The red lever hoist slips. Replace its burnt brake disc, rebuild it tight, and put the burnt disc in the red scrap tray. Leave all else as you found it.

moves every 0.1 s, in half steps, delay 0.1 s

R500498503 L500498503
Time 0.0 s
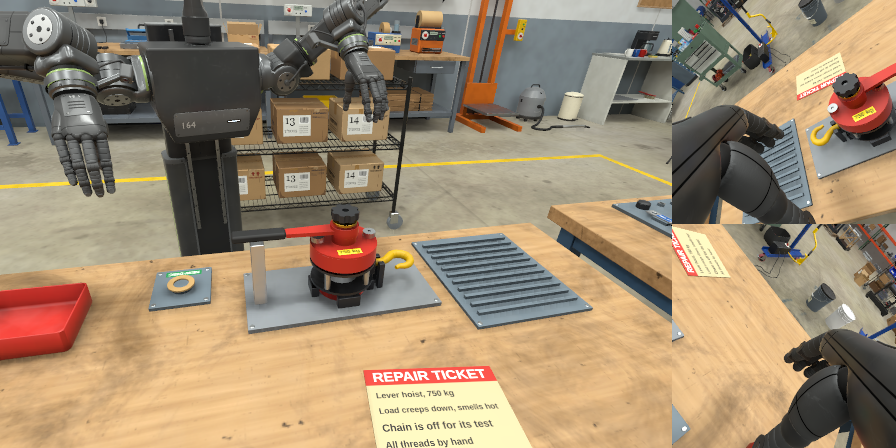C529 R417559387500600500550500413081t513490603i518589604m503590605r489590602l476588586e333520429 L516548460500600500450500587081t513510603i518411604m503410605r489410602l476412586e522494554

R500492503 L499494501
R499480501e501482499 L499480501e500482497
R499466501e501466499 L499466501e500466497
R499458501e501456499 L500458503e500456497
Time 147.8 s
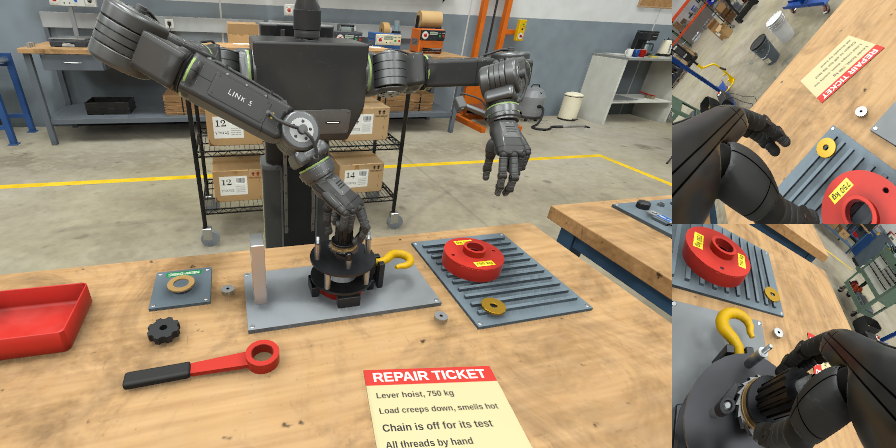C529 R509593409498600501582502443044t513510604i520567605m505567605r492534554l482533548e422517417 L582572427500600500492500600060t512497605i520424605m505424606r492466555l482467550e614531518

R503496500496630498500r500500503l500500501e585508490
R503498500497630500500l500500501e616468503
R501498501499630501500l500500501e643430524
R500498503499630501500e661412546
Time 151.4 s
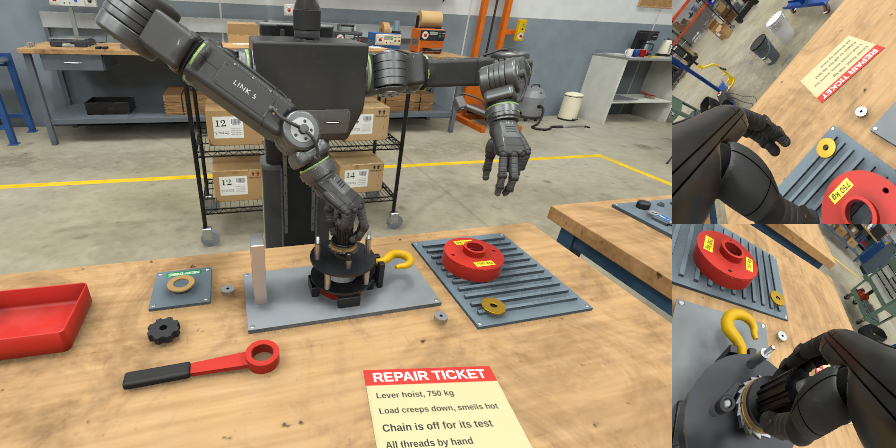C529 R510593409498600500597502475027t512520604i519560605m505560605r492534548l482535544e427506420 L583572427500600500492500600060t512497605i520424605m505424606r492466555l482467550e614531518

R500498500499432496500
R500498500501418499500r500501499l500500499
R497498500503394500500
R497498500503372500500e521618478
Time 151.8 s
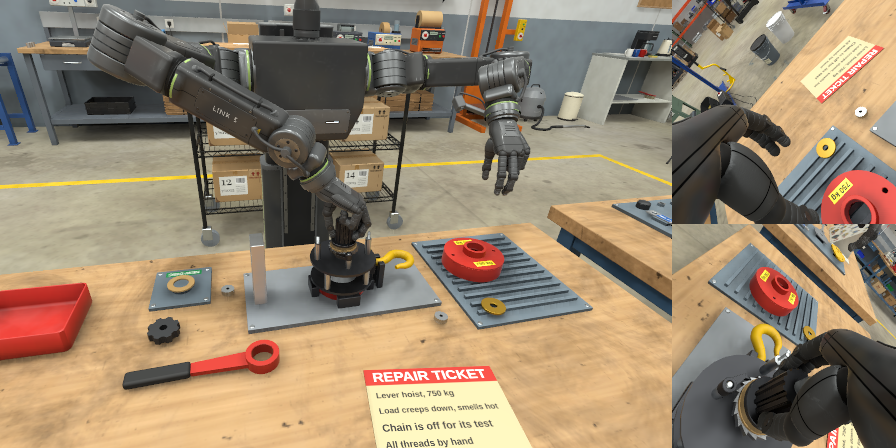C529 R510593408498600499596502529027t514519604i519560605m506559605r492535547l481535543e420523416 L582572427500600500492500600060t512497605i520424605m505424606r492466555l482467550e614531518

R499498501503360497500
R500498503503384497500
R498498504503428497500t498518494r500501499
hold
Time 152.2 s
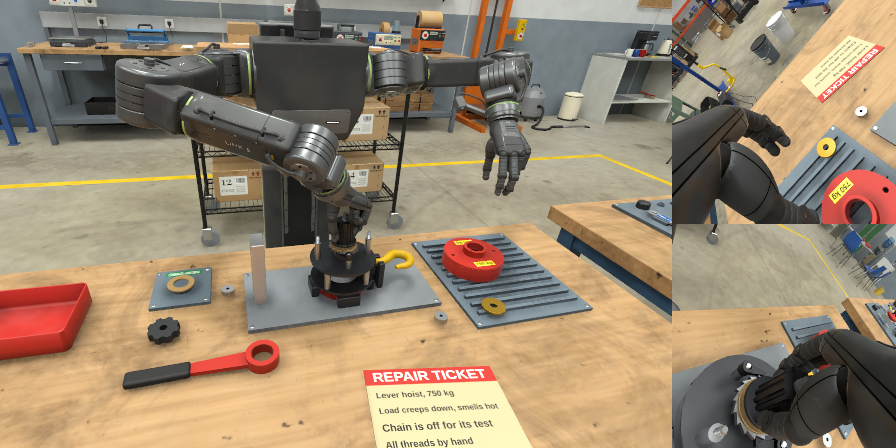C529 R510593408500600500564500577027t514520604i519560605m506559605r492535547l481535543e429535414 L583572427500600500492500600060t512497605i520424605m505424606r492466555l482467550e614531518

hold
Rt498515496i500492499m499492498
Rt499512497i500494499m499494498
Rt499509498i500496499m500496499
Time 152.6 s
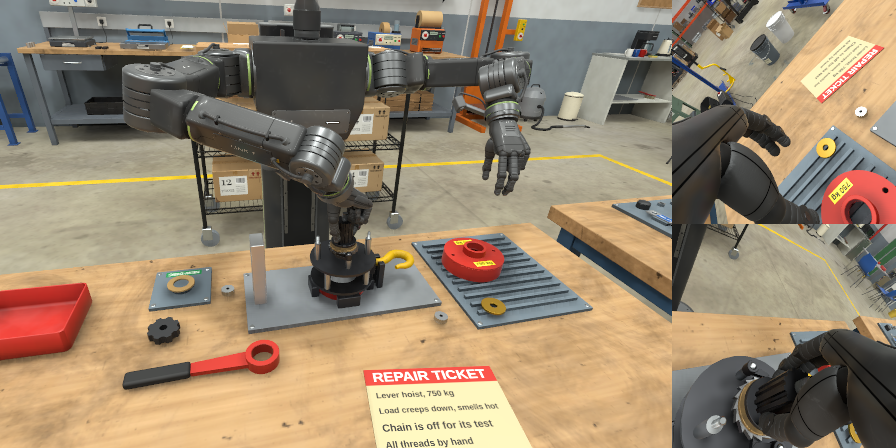C529 R510593409500600500561500579028t512519604i520559605m505559605r492536547l481535542e430536414 L583572427500600500492500600060t512497605i520424605m505424606r492466555l482467550e614531518

R499498501500502500500t500503500i499499500m501499500
R499498501500508500500t501500500i499501500m501501500
R499500501500522500500t500499500i499502500m500501500e486488502
R499500501500540500500t500499500i500502500m500502500
R499500501500572500500t500498500i500503500m500503500
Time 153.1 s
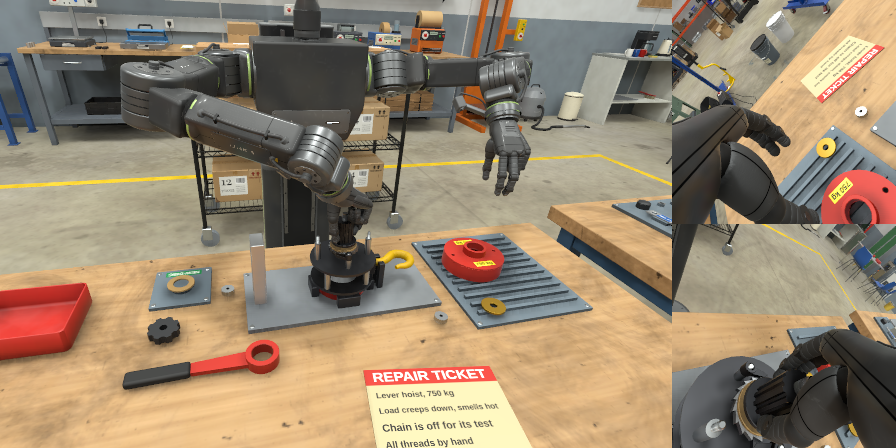C529 R510593409500600500569500572032t513516604i519561605m506561605r492536547l481535542e428534414 L583572427500600500492500600060t512497605i520424605m505424606r492466555l482467550e614531518

R497498503500600500500t500494500i500506500m500506500r500500501l500500501
R496498501499616499500t500494500i500505500r500499503l500499503e450426516
R497496503499618499500t500496500m500504500r500498506l501497504
R499496501500604497500r500500504l501499503
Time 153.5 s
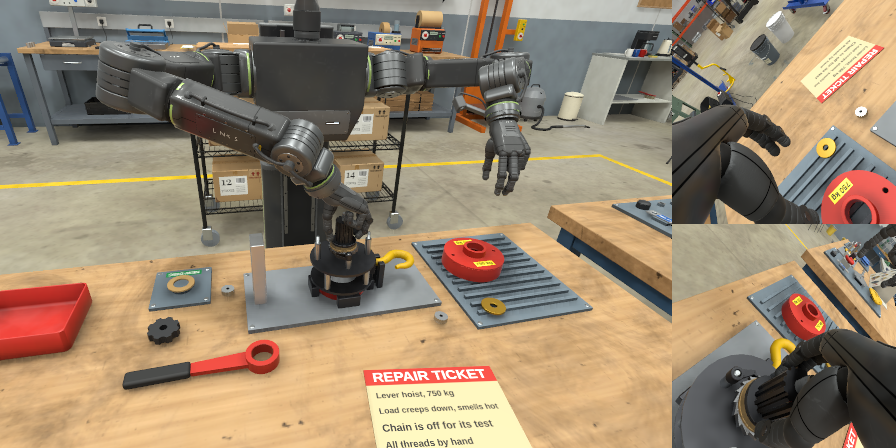C529 R510593408498600499598502521043t513511604i519567605m506567605r492535550l481534545e420524416 L582572427500600500492500600060t512497605i520424605m505424606r492466555l482467550e614531518

R498496504500590497500i501501500r500500502e545372529
R497498506500576497500r500500502l500500501e534420520
R495498507501578499500l500500501e508486503
R498498504501594499500l500500501
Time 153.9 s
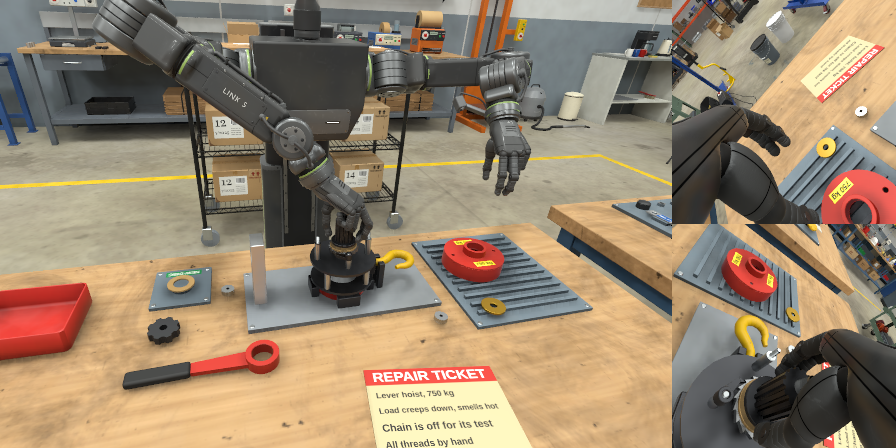C529 R510593409499600500596501473044t513511604i520567605m506567605r492535552l482533547e424508420 L583572427500600500492500600060t512497605i520424605m505424606r492466555l482467550e614531518

R499498501499614499500r500500502l500500501
R500498500496626498500r500500503l500500501e539544481
R503496500496630498500l500500501e571524486
R503498500496632498500r500499503l500500501e603492498
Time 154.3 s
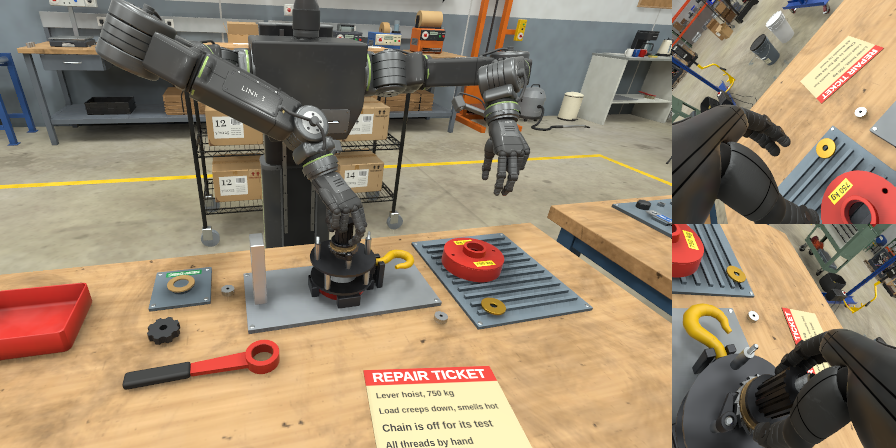C529 R510593409499600501559501419044t513511604i520567605m506567605r492535555l482533548e428515417 L582572427500600500492500600060t512497605i520424605m505424606r492466555l482467550e614531518

R501500501497632500500l500500501e630462515
R500500503499630501500l501499502e647432537
R498498504497630503500e656428555
R497496503497630503500
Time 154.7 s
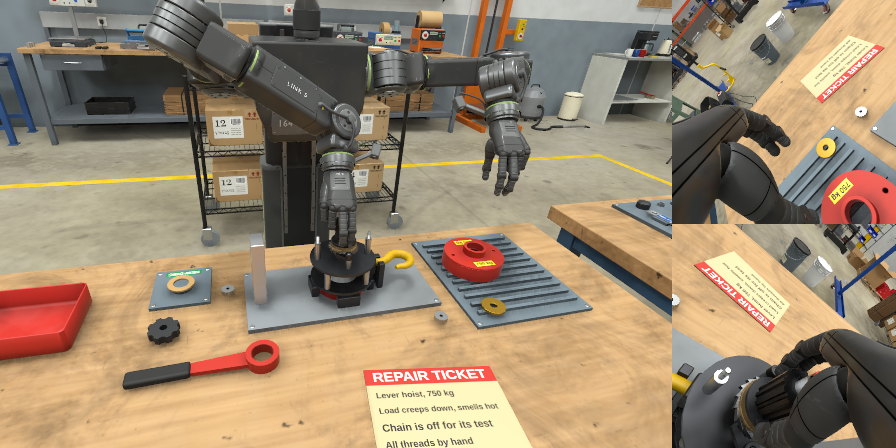C529 R510593409501600501489501401044t513511604i520567605m506567605r492534557l482532550e450507421 L582572427500600500492500600060t512497605i520424605m505424606r492466555l482467550e614531518

R497496503497632503500e614484545
R497498503500632503500r499499499e605492547
R500498503501616501500e595488551
R503496506501576501500
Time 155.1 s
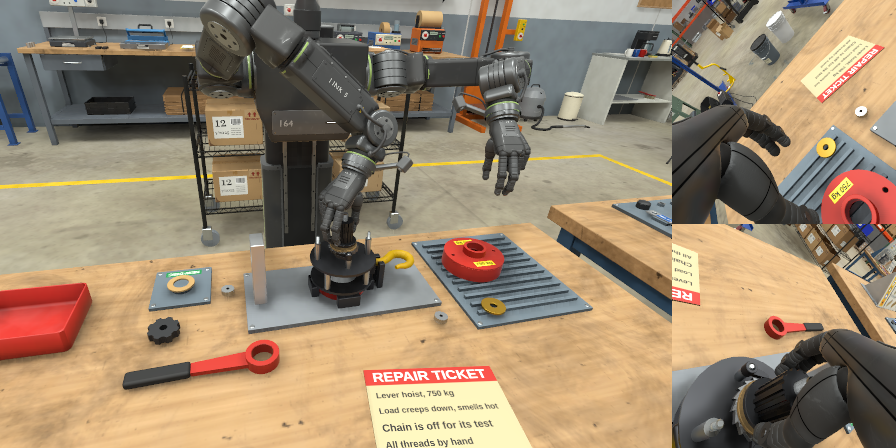C529 R509593408500600500426500433044t513511604i520567605m506568605r491533557l482532550e467504429 L583572427500600500492500600060t512497605i520424605m505424606r492466555l482467550e614531518

R503496506500538500500r500500499
Rr500500498
hold
hold
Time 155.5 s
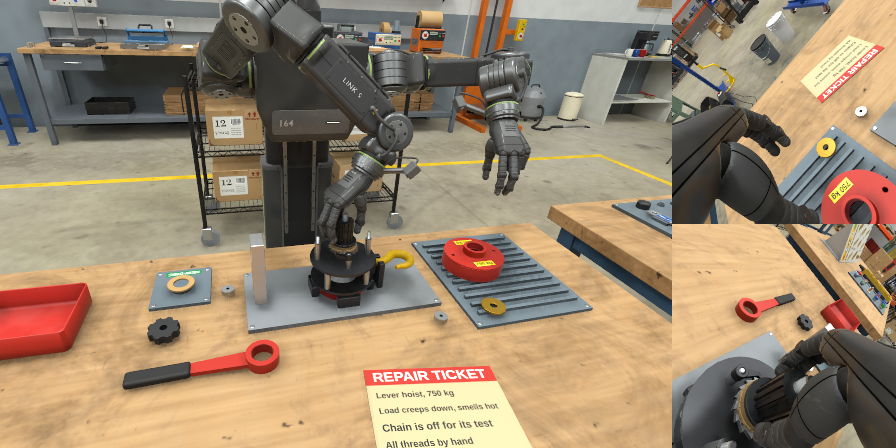C529 R510593408500600499416500446044t513511604i520567605m506568605r491533556l482532550e471503431 L583572427500600500492500600060t512497605i520424605m505424606r492466555l482467550e614531518

R499500501501498501500t500502500i500498500m500498500r501501499
R497500503501496501500t500505500i500495500m500495500r501501500
R497500503501494501500t500505500
R499500501503492500500t500505500i500495500m500495500
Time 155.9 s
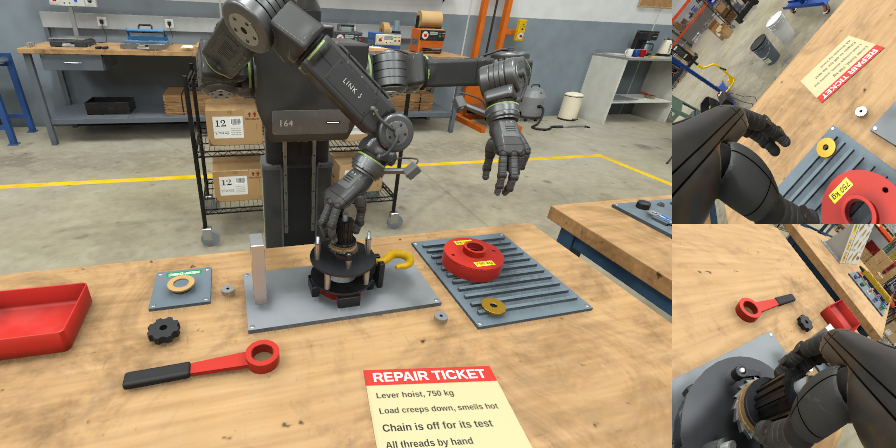C529 R510593409500600499416499445037t513514604i520564605m506564605r492534555l482532550e471503431 L583572427500600500492500600060t512497605i520424605m505424606r492466555l482467550e614531518

R499500501501492499500t500504500i500495500m500495500
R499500501500490500500t500504500i500495500m500495500
R499500501500480500500t500504500i499500500m499500500e488504490
R499500501500462500500t500501500i499499500m500499500e473506482
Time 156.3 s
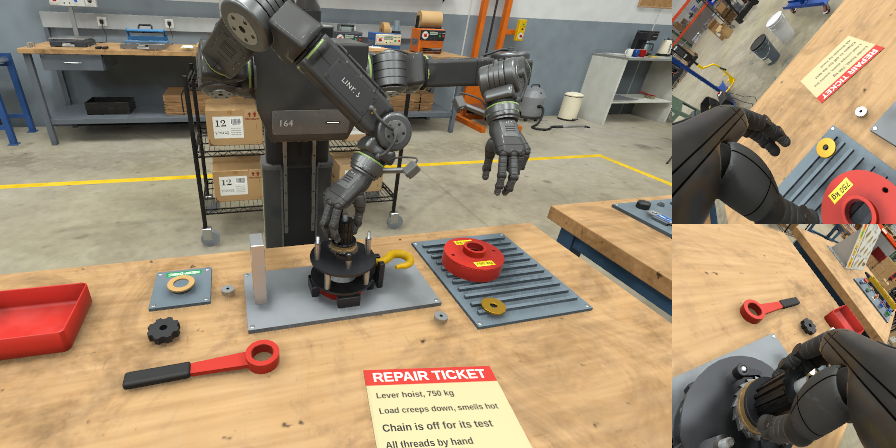C529 R510593409500600500420500440030t513517605i520560605m505560606r492534555l482532550e470503431 L582572427500600500492500600060t512497605i520424605m505424606r492466555l482467550e614531518

R497500500500428500500t500508498i499496499m500495498r500500499l500501499e442514463
R497500500500394500500t501515496i499490498m500491497r500500498l500500498
R497500500500370500500t501520494i499488497m500489496r500500498
R499498501501360499500i499490498r500500498l501500498e397494470
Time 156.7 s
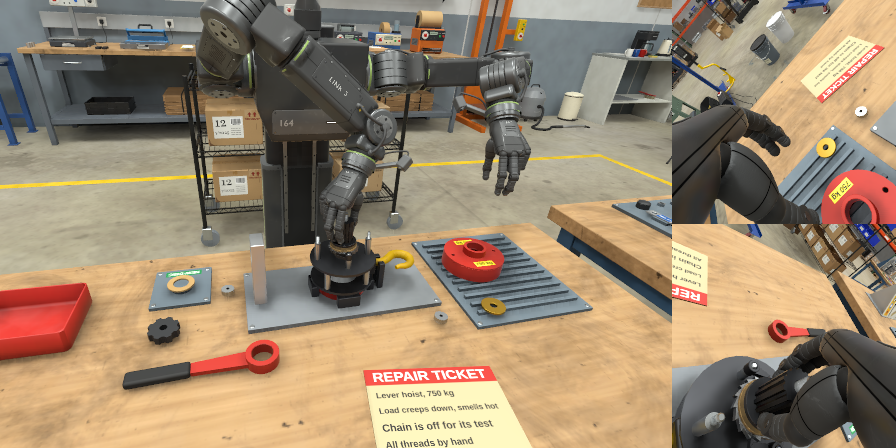C529 R510593408500600500460500409028t513518604i519559605m505558605r492534553l482533549e460503426 L582572427500600500492500600060t512497605i520424605m505424606r492466555l482467550e614531518

R498498504501356499500t500521494r500500498l501500498e363530454
R498498504501356499500r500500498e351548455
R497498503499356499500r500500498l500500498
R497498503499358499500i499490497r500500498l500500498
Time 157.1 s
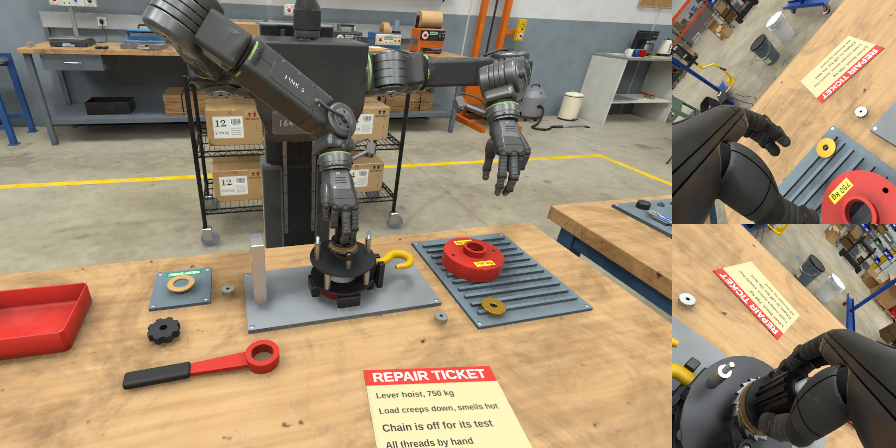C529 R510593409499600501540501408027t513519604i519559605m505559605r492534551l483533547e438507419 L582572427500600500492500600060t512497605i520424605m505424606r492466555l482467550e614531518

R497498503500362500500e404516498
R496500504503366500500r499500498l500500498e440498506
R497500503501382499500e480480510
R499498499502404496500e489498502
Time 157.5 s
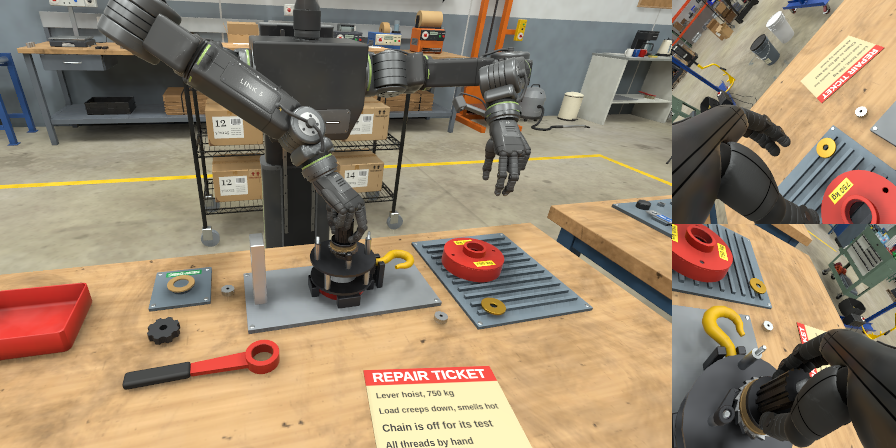C529 R510593409497600500593503462027t512520604i520559605m505560605r492534549l482533544e426507420 L583572427500600500492500600060t512497605i520424605m505424606r492466555l482467550e614531518

R500498497500422494500t502518495m500488497r500501499l500501499
R499498499500430497500
R497498500501414499500
R497498500501390499500t500520494i499490498m499491497r500501499l500501499
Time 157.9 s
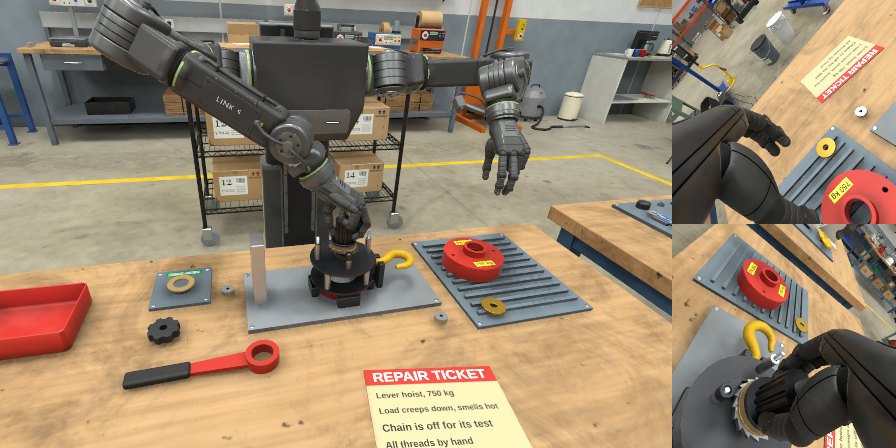C529 R510592409499600499600502506027t514519604i520559605m505559605r492535548l482534543e421518418 L582572427500600500492500600060t512497605i520424605m505424606r492466555l482467550e614531518

R499498501501370499500e528620477
R497498503503360497500e567584482
R500498503503388497500
R500498503504432499500
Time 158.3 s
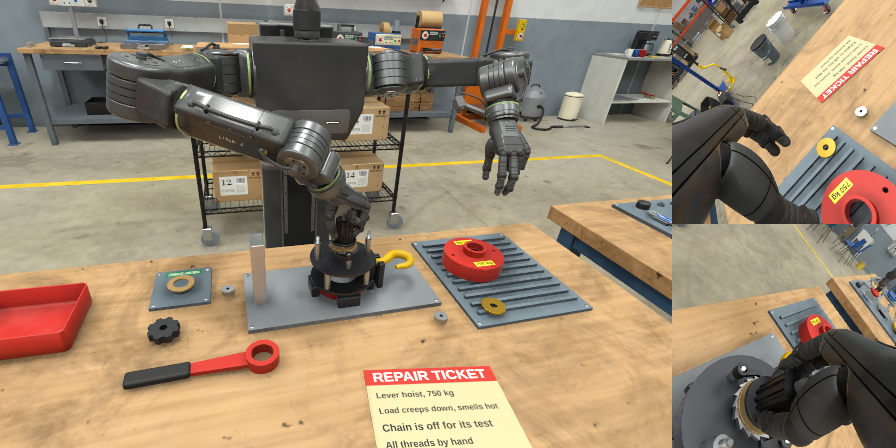C529 R510592409500600499570501571027t514519604i520559605m504559605r492535547l482534543e427534414 L583572427500600500492500600060t512497605i520424605m505424606r492466555l482467550e614531518

hold
hold
Rt497516496i499492498m501492498r500501500l500501500
Rt497513497i499493498m501494498
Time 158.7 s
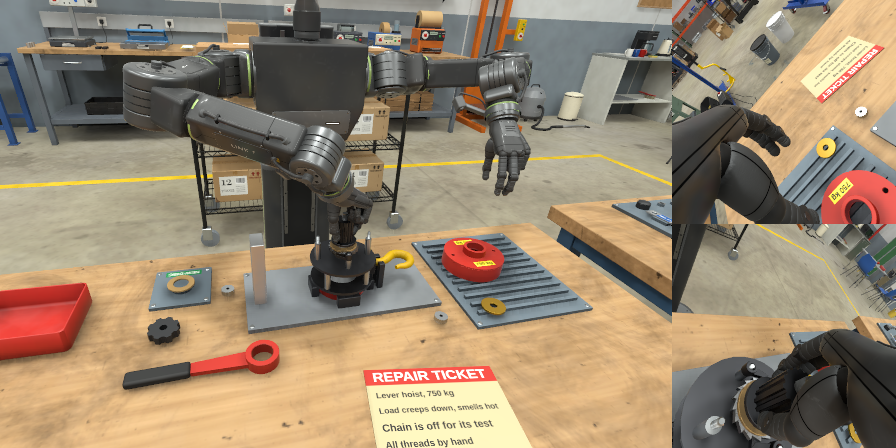C529 R510592409500600500561500579027t514519604i520559605m505559605r492536547l482535543e430535414 L582572427500600500492500600060t512497605i520424605m505424606r492466555l482467550e614531518

Rt498509498i500495499m500496499
R499498501499502499500t500503500i500499500m499499500r500499500l500499500
R499498501499510499500t501500500i500501500m499500500
R499498501500524500500t501500500i500502500m500501500
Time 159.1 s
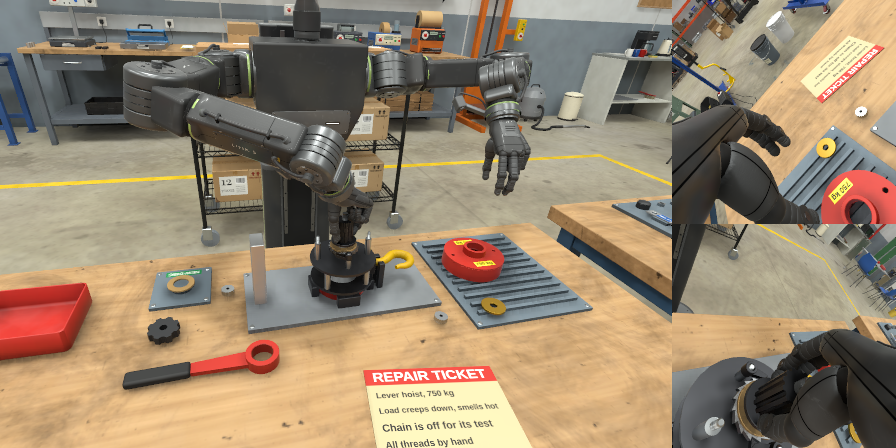C529 R510592409500600500563500578030t513517605i520559605m504559605r492535547l481535543e429535414 L583572427500600500492500600060t512497605i520424605m505424606r492466555l482467550e614531518

R499500501500544500500t501499500i500502500m500502500
R496500501500574500500t501499500i500503500m500503500e452476506
R497500503500602500500t500494500i500507500m500507500r500500501l501500501
R497498503499618499500r500499503l501499504e453420516
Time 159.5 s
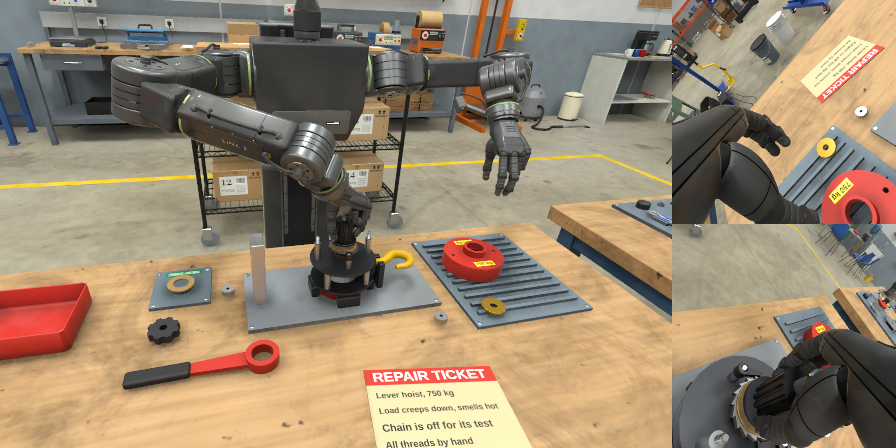C529 R510593408499600500586501551036t514515605i520563605m504563605r492535547l481534543e423531415 L583572427500600500492500600060t512497605i520424605m505424606r492466555l482467550e614530518

R498498504499618499500t499496500m501505500r500499506e488384522
R498496504500600497500e526362528
R498496504500578497500
R497496503500562497500r500500502l500500501e568382536
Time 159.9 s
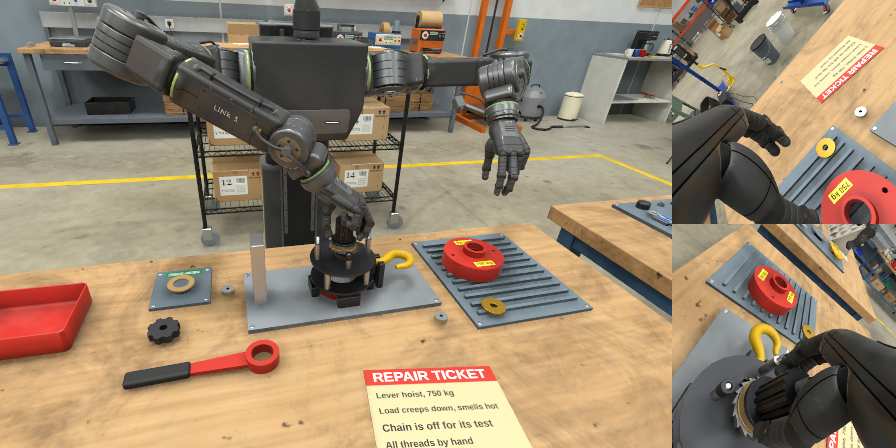C529 R510593409499600500600501493044t513511605i520567605m505568605r492534553l482533547e424511419 L583572427500600500492500600060t512497605i520424605m505424606r492466555l482467550e614531518

R496498504501556499500r500500502l500500501e536442519
R494500505501568501500r500500503l500500501
R496500504500592500500l500500501
R497500500499614499500r500500503l500500501
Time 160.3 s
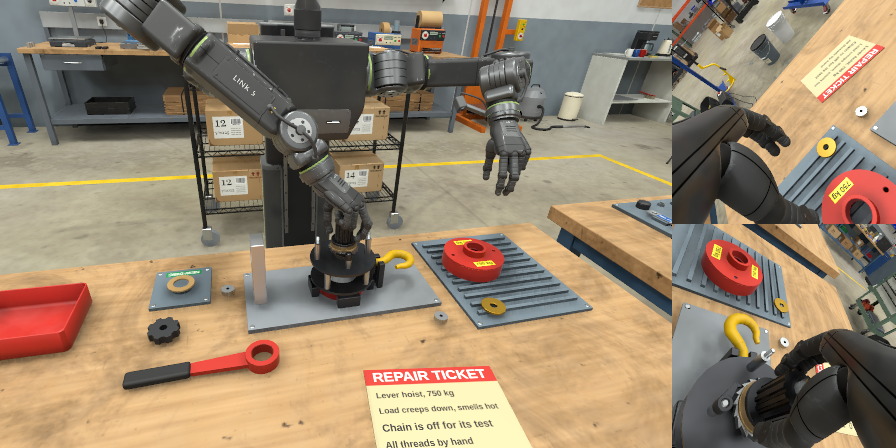C529 R509592409498600501586502450044t513511605i520567605m505568605r492534555l482533548e426506420 L582572427500600500492500600060t512497605i520424605m505424606r492466555l482467550e614531518

R500500500497626497500l500500501e535550479
R503498500496630498500r500499502l500500501e571526486
R501498501497630500500r500499500l501500502e601504498
R501498501497630500500e618480511
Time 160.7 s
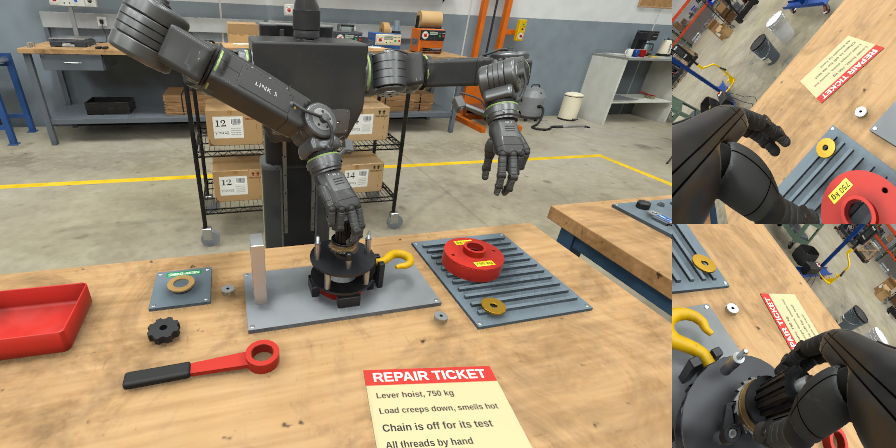C529 R510592409500600501540501408044t513511605i520567605m505568605r492534557l482533549e434512418 L583572427500600500492500600060t512497605i520424605m505424606r492466555l482467550e614531518

R500500503499630501500e640452535
R498498504497630503500r500500499e648442552
R498496504497632503500
R498496504498632504500e611486545
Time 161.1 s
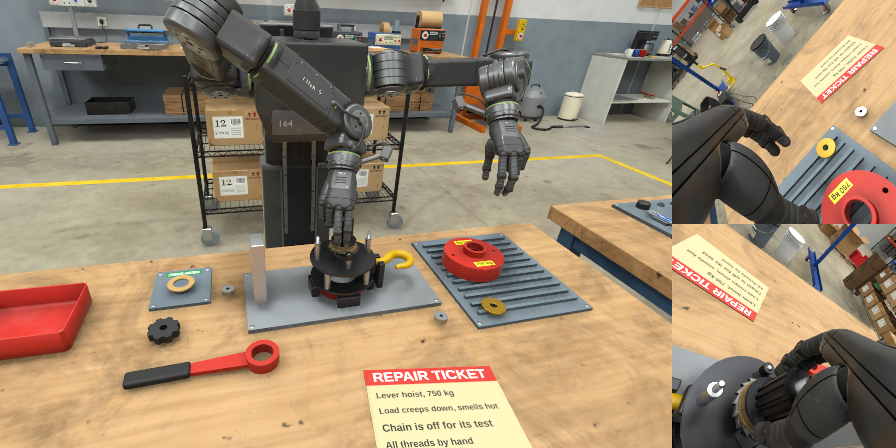C529 R510592408501600500468500405044t513511605i520567605m505568605r492534556l482533550e456504424 L583572427500600500492500600060t512497605i520424605m505424606r492466555l482467550e614531518

R498498504500632503500e604492549
R500500503501608501500r500500499e591490550
R501498504500568500500
hold
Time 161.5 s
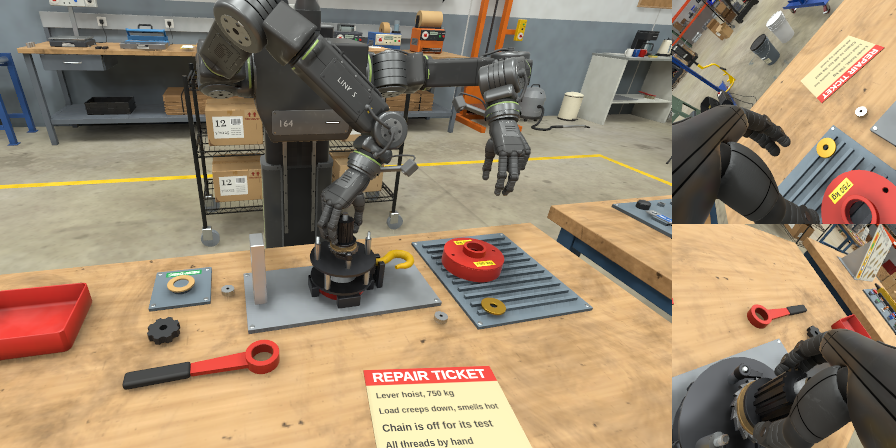C529 R510592408501600499418500443044t513511605i520567605m505568605r492534555l482533550e470503431 L583572427500600500492500600060t512497605i520424605m505424606r492466555l482467550e614531518

R500498503501510501500
hold
Rr499500500
Rt500503500i499497500m500497500
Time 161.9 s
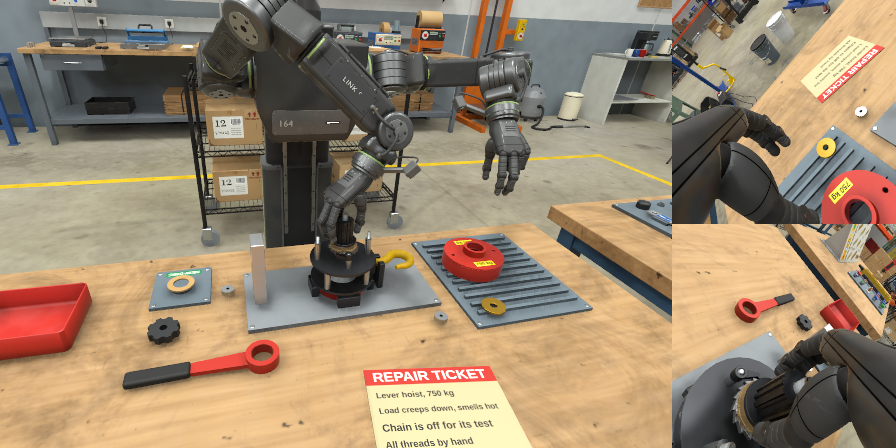C529 R510592408500600499416500447044t513511605i520567605m505568605r492534555l482533550e471503431 L583572427500600500492500600060t512497605i520424605m505424606r492466555l482467550e614531518

R500500503501498501500t500505500i499495500m500495500r500500501
R497500503501496501500m500495500
R497500503500494500500t500505500i500495500m500495500
R496500501500492500500t500504500i500495500m500495500
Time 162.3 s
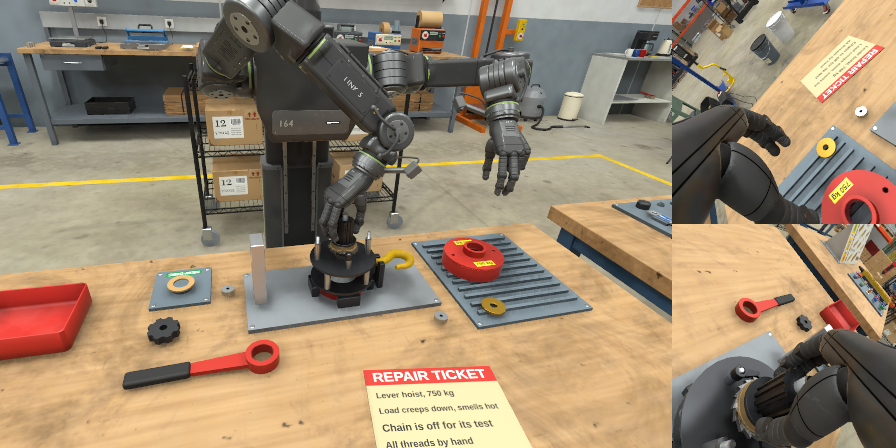C529 R510592409500600500416500445034t513516605i520562605m505562605r492534555l482533550e471503431 L583572427500600500492500600060t512497605i520424605m505424606r492466555l482467550e614531518

R497500500500492500500t499504500i500495500m500495500
R499500501500490500500t499504500i501500500m500499500e493506493
R499500501500480500500t500505499i500498499m500498499l500500499e485506487
R499500501501462499500t501512497i499494499m500494498r500500498l500500498e471506480
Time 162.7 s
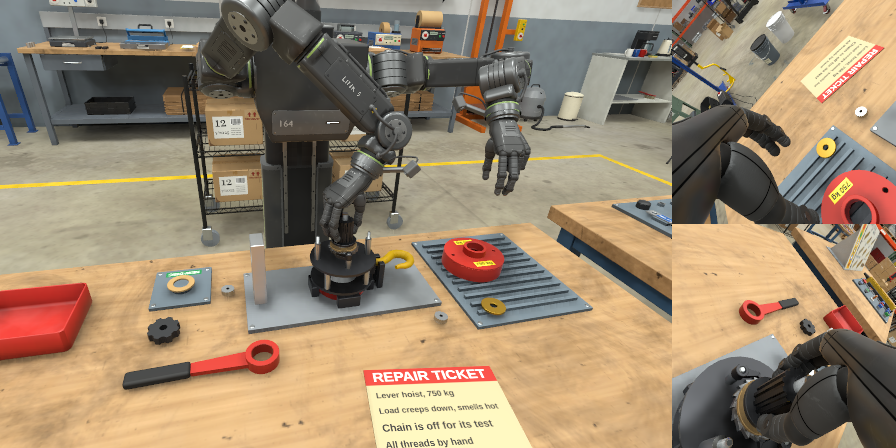C529 R510592409500600500420499440030t513518605i520561605m505561606r492534556l482533550e470503431 L583572427500600500492500600060t512497605i520424605m505424606r492466555l482467550e614531518

R497500500501428499500t501519494i498489497m500490496e444512465
R497498500501394499500t501520494m500489496r500500497l501500498
R497498500500370500500t501517495i499491498m500491497l501500498
R499498501500360500500t501520494i500491498m500491497r500500498e397494470
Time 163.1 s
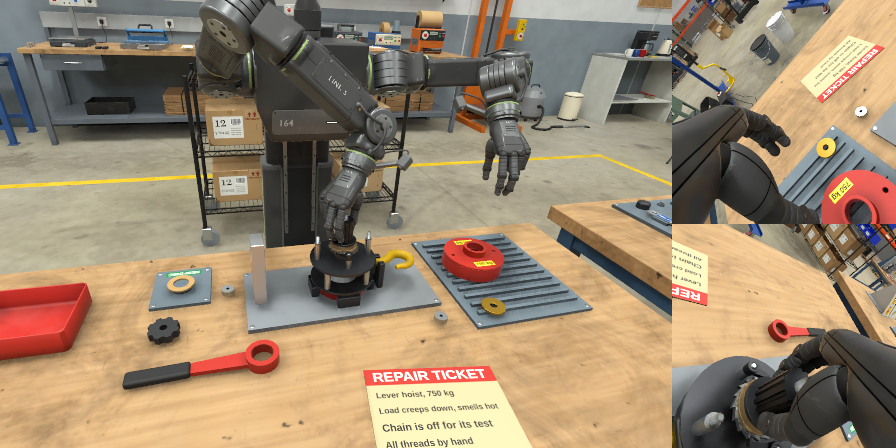C529 R510592408500600500460500409027t513518604i519559605m505558605r492534553l483533548e459503426 L583572427500600500492500600060t512497605i520424605m505424606r492466555l482467550e614531518

R498498504500356500500r500500498l500500498e366532454
R500498503501356499500r500500498l500500498e351546455
R499498501500356497500r500500498
R497498503500358497500
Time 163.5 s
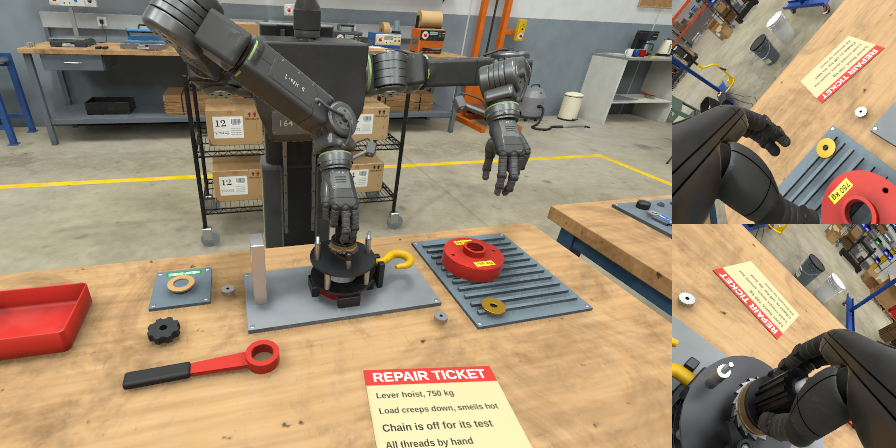C529 R510592409499600501540501408027t513519604i520559605m505559605r492533550l482533546e438507419 L582572427500600500492500600060t512497605i520424605m505424606r492466555l482467550e614531518

R497498503500360497500r500501498l500500498e404516498
R497500506501366499500e440500506
R497498503501382499500e478484509
R500498500500404497500e484506501
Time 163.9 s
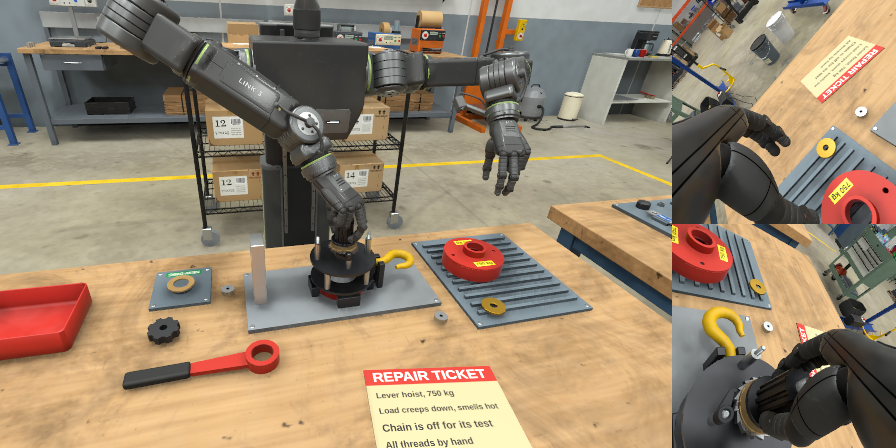C529 R510592409498600500595502469027t512520604i521560605m505560605r492534549l482533544e425507420 L583572427500600500492500600060t512497605i520424605m505424606r492466555l482467550e614531518

R501498499499422496500t502517495i498490498m500489497r500501499l500501499
R500498500500428497500
R499498501501410499500
R499498501501386499500t501520495m500491498r499501499l500501500
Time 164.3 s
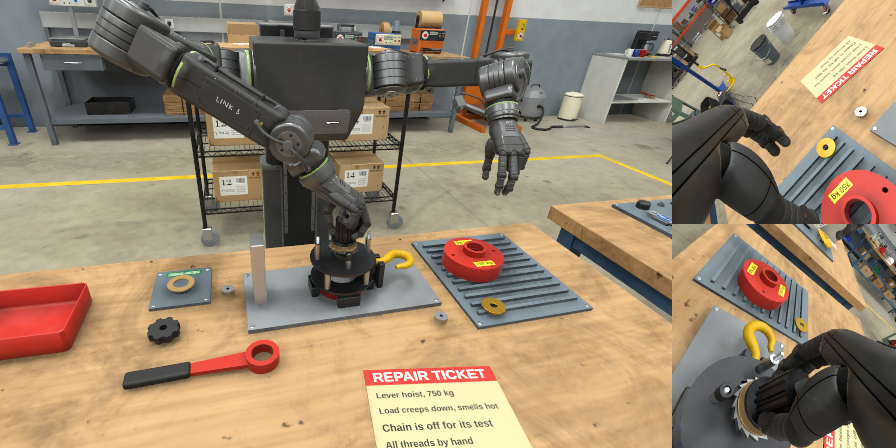C529 R510592409498600499599502514027t514519604i520559605m505559605r492535548l482534543e420518417 L582572427500600500492500600060t512497605i520424605m505424606r492466555l482467550e614531518

R499498501503366497500e534614478
R497498503503360497500
R498498504503392497500
R498498504501436499500
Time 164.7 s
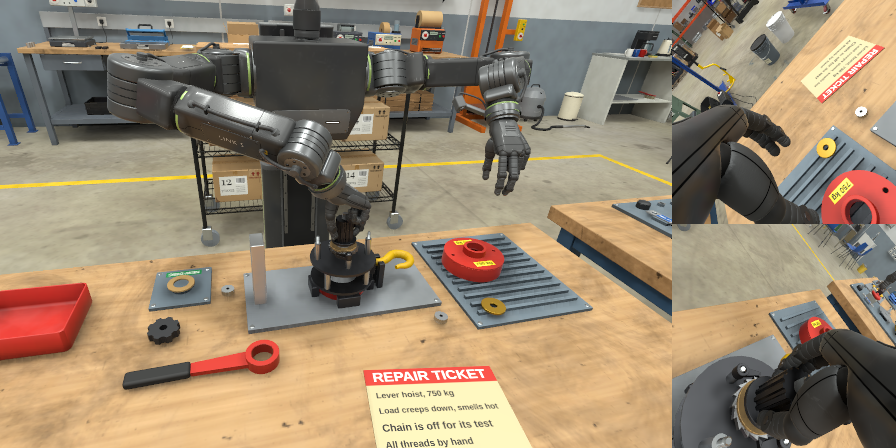C529 R510592408500600500570500572027t515519604i520559605m505559605r491536547l481535543e427534414 L583572427500600500492500600060t512497605i520424605m505424606r492466555l482467550e614531518

hold
hold
Rt499518495m500492497
hold
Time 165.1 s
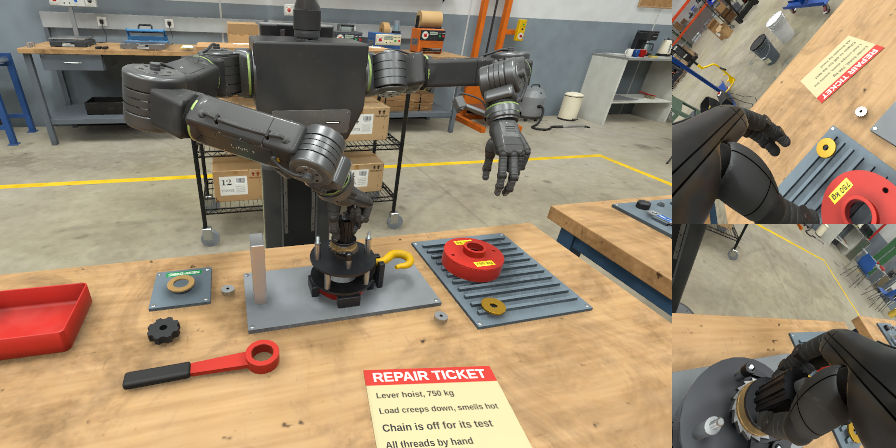C529 R510592409500600500561500579027t514519604i520559605m504559605r491536547l481535543e430535414 L583572427500600500492500600060t512497605i520424605m505424606r492466555l482467550e614531518

Rt499511497i499494498m500495498
R499498501500502500500t500502500i500499500m500499500
R499498501500510500500t500499500i500501500m500501500
R499498501500524500500t500499500i500502500m500502500
R497500503500548500500t500499500i500502500m500502500e466482504
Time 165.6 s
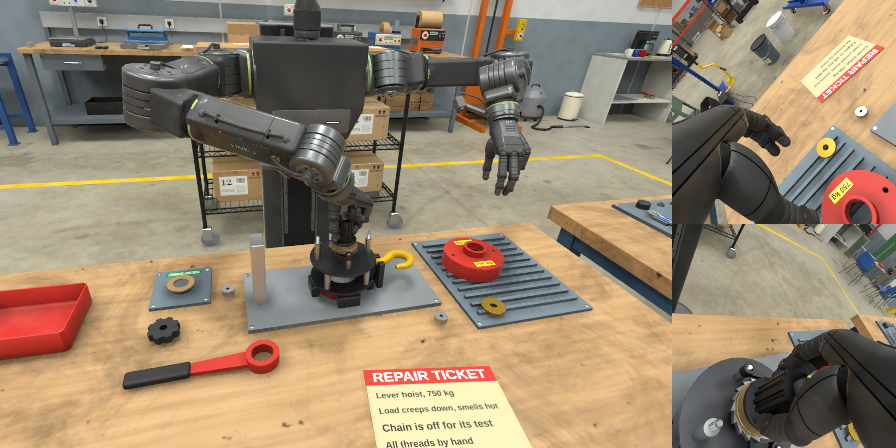C529 R510592409500600500565500576031t514516605i520560605m504560605r491536547l481535543e429535414 L583572427500600500492500600060t512497605i520424605m505424606r492466555l482467550e614531518

R497500500499578501500t500499500i500503500m500503500
R497500503497604500500t500494500i500507500m500507500r500500501l500499502
R497498503499618499500t499494500m501507500r501497503l501498503e454416518
R498496504499620496500t499496500r500498505l501498505
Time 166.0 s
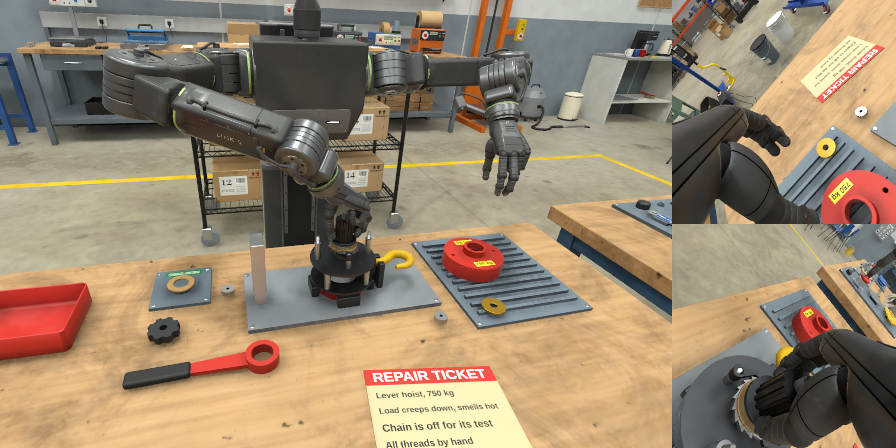C529 R510592408498600499594502534041t514512605i520566605m505566605r491535548l481534545e420527416 L582572427500600500492500600060t512497605i520424605m505424606r492466555l482467550e614531518

R499496501500608497500r500499503l500500503
R498496504500592497500r500500502l500500503e533394524
R497498506501584499500r500499502e514460509
R497498506501596499500r500500502
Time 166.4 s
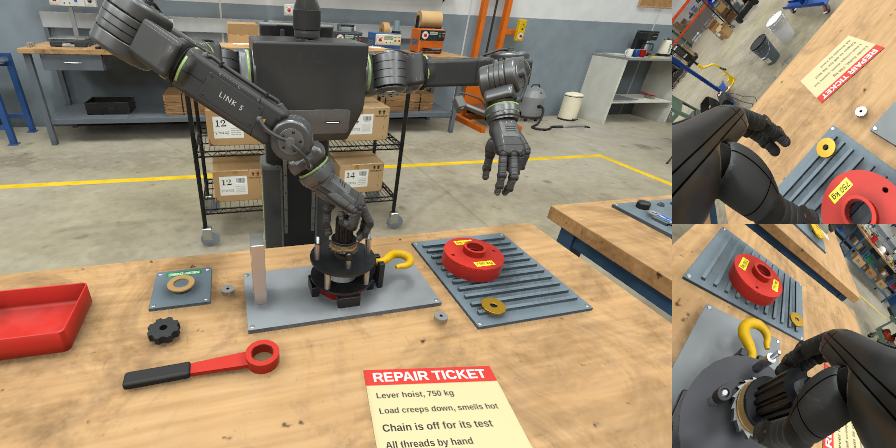C529 R510592409498600500597502477044t513511605i520568605m505568605r492534552l482533548e424510419 L583572427500600500492500600060t512497605i520424605m505424606r492466555l482467550e614531518

R497498503500612497500r500500502l501500501
R499498501497626497500r500500503
R501496501494630497500r500500503e566524486
R503496500496630498500r500500503l500500501e599494496
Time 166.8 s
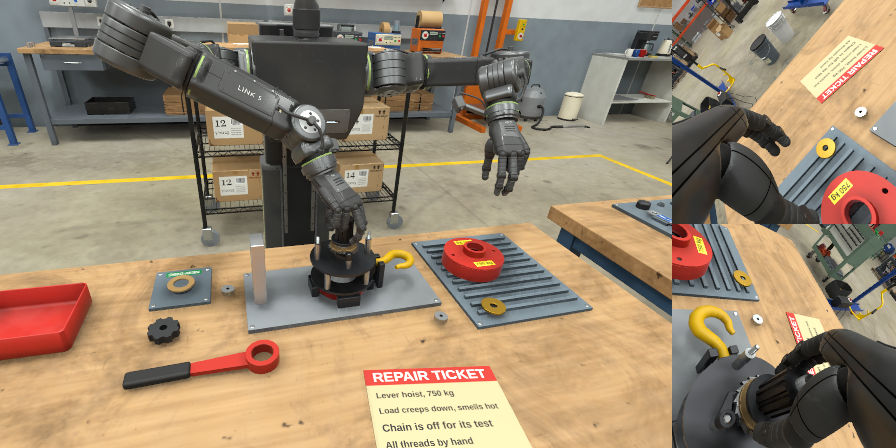C529 R510592409500600501556501417045t513511605i520568605m505568605r492534555l482533550e426516417 L582572427500600500492500600060t512497605i520424605m505424606r492466555l482467550e614531518

R503498500497630500500e627462512
R499500501499630501500e643442529
R498500504498630504500e656428550
R498498504498632504500e643446553
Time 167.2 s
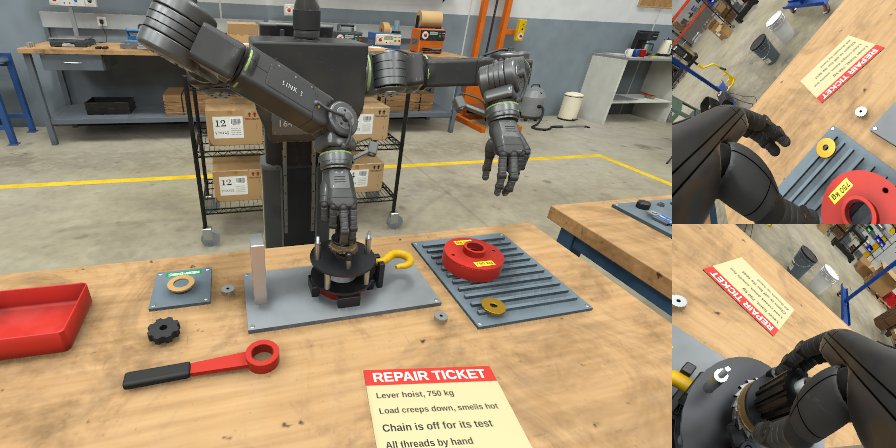C529 R510592409501600501495501400045t513511605i520568605m505568605r492534557l482533550e447508420 L582572427500600500492500600060t512497605i520424605m505424606r492466555l482467550e614531518

R499496501498632504500e622474548
R497496503499632501500r500500499e608488548
R497496503500624503500e600490550
R501496504500588503500
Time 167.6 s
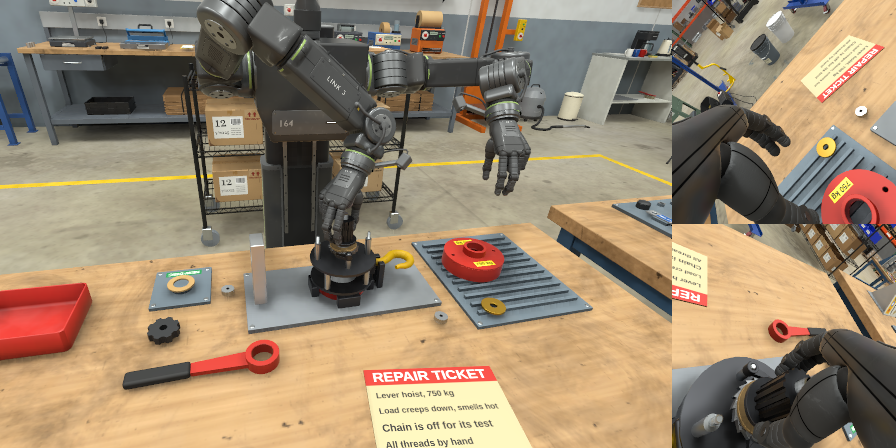C529 R509592408501600500429500430045t513511605i520568605m505568605r491534557l482533550e466503429 L583572427500600500492500600060t512497605i520424605m505424606r492466555l482467550e614531518

R503496506501548501500
R501498504500518500500e518502511
Rr501500499
hold
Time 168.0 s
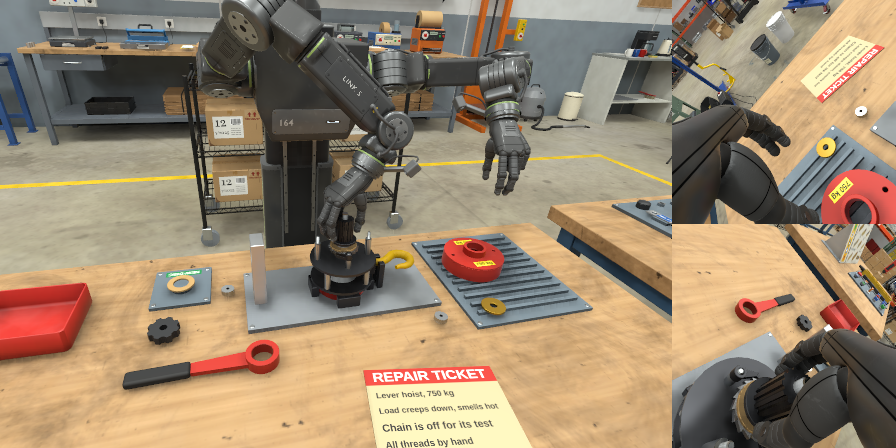C529 R510592409500600499416500447045t513511605i520568605m505568605r492534555l482533550e471502432 L583572427500600500492500600060t512497605i520424605m505424606r492466555l482467550e614531518

R500500503
hold
Rt500505500i500495500m500495500r499500500
R499500501503496500500
R499500501501494501500t500505500i500495500m500495500
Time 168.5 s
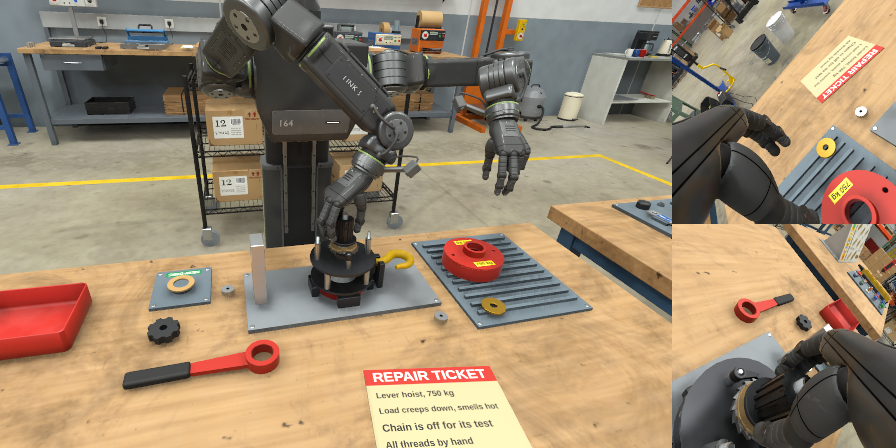C529 R510592408500600499416500446038t513514605i520564605m505565605r492534555l482533550e471502432 L583572427500600500492500600060t512497605i520424605m505424606r492466555l482467550e614531518

R497500503501492501500t500505500i500495500m500495500
R498500504501492501500i500495500m500495500r500500501e496506493
R498500504503494500500t499505500i500495500m500495500
R499500501503486500500t499501500i500499500m500499500
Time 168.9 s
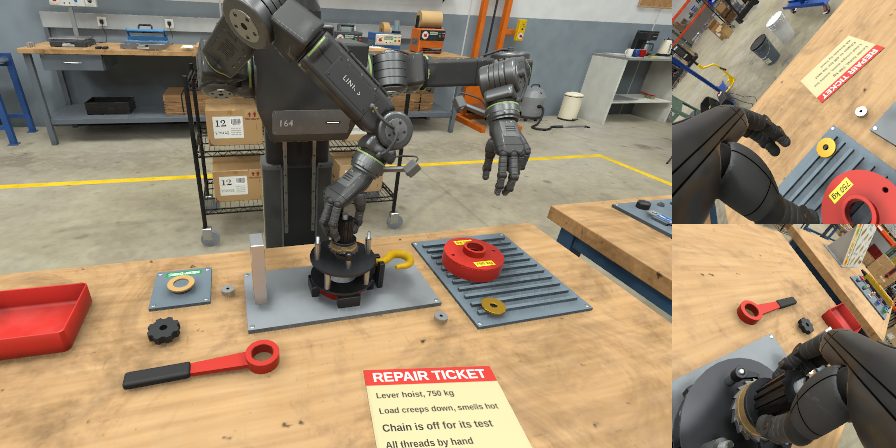C529 R510592409500600499418499443030t513517605i520560605m505560606r491534555l482533550e470502431 L583572427500600500492500600060t512497605i520424605m505424606r492466555l482467550e614530518

R497500503503474500500t500508498i499496499m500496498r500500499l500500499e484506488
R497500503500444500500t501516496i499492498m500492497r500500498l500500498e459508475
R499500501500410500500t501522493i499489497m500490496l501500498e431510463
R499498501500380500500t500514496i499492498m500493498r500500498l501500498e422490471
